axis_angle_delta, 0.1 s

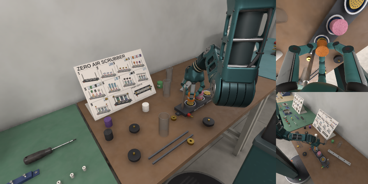R 282 -139 886, 1 0 -100, -99 -11 -1, 33, tips 0 -25 152, 22 13 152, -21 12 152. Base. Camera -113 436 1336, 72 -45 -53, -57 -82 -8

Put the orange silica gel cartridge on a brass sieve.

position: 0.0 0.1 -1.0; gripper: 1.8; thumb: 0.0 0.6 -0.2; index: -0.8 -0.6 -0.3; middle: 0.7 -0.5 -0.3
base: 0.0 0.0 0.0
